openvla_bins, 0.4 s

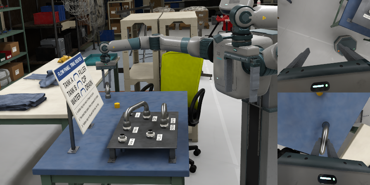R -209 -43 2475, 5 96 28, -99 7 -9, 24. L 347 2 1273, 5 96 28, -36 -24 90, 128. Base. Camera 725, -5 -96 -28

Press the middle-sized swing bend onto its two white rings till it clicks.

140 101 57 129 154 136 1 128 128 128 128 128 128 255 128 128 128
